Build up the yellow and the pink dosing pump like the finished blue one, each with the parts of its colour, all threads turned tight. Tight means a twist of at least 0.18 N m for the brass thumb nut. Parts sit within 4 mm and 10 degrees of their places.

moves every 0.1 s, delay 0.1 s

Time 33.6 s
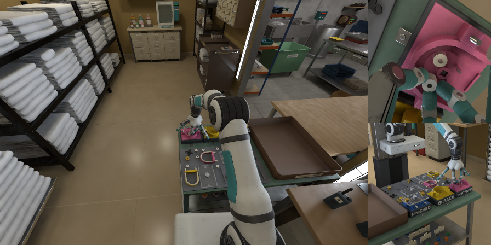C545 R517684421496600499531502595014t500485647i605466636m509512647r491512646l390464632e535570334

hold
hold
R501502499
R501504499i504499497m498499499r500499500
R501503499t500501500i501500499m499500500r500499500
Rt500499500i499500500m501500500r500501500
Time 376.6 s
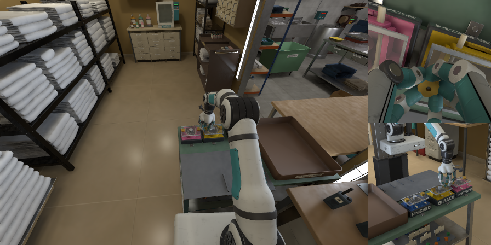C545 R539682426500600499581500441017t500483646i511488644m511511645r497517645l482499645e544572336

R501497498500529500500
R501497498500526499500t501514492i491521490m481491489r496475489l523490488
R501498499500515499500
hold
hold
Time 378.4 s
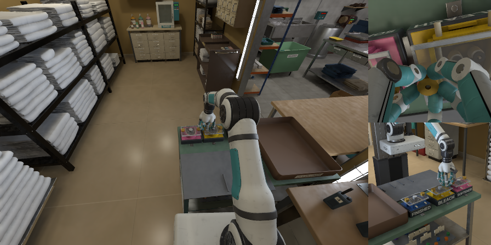C545 R539682427500600499551499414023t500480646i515488645m511514645r495519645l478496646e544571336

Rt500498500m501502500l498499500
Ri502501501m501502501r497501501l500499500
R501495499i503503502r496499501l501499501
R501482499i504503502m501502501r495499501
R501468498t500496501i506502501m503504501r494501501l498498501
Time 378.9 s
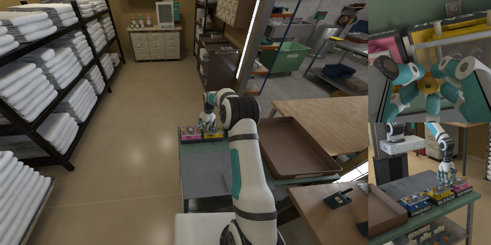C545 R539678426500600499551499414028t500477646i520491646m513517646r489520646l477494647e544570335

R502458496t500493500i508500500m504506500r494505500l494497500
R507455492t500490500i510498500m506508500r493507500l491496500
R516461482t500493500
R524472472500501501500
R530484464
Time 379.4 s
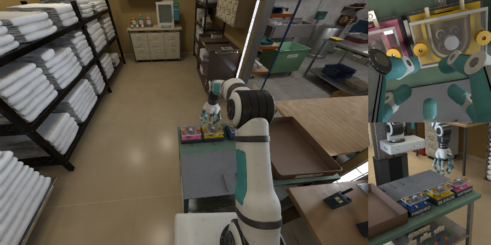C545 R545658419500600500551500414049t500467646i531490647m519526646r481526646l469490647e547557324

R533493461500500500500
R534497460
R534498459
R534499459
R533499459
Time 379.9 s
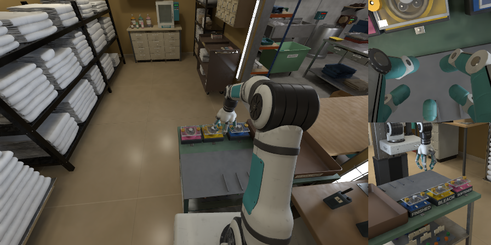C545 R564656398500600501551501414050t500467647i531489647m520526646r481527646l468490647e553544308

R533498459
R534498460
R534499460
R533499460
R533498460
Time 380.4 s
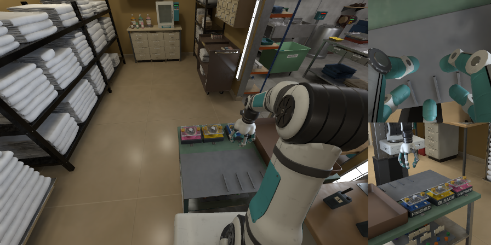C545 R582656376499600500551501414050t500467647i531489647m520526646r481527646l468490647e557538294

R531498462
R525499469
R518499478
R509499489
hold
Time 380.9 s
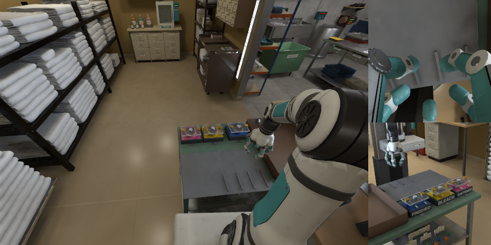C545 R594655362500600500551501414050t500467647i531489647m520526646r481527646l468490647e558535286

hold
hold
R500500499
hold
hold
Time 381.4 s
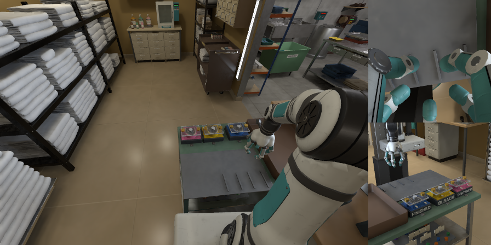C545 R594656362500600500551500414050t500467647i531489647m520526646r481527646l468490647e558535286

hold
hold
hold
hold
hold
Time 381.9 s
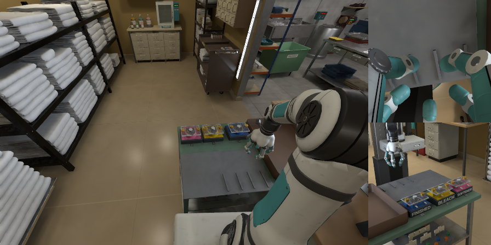C545 R594656362500600500551500414050t500467647i531489647m520526646r481527646l468490647e559535286

done
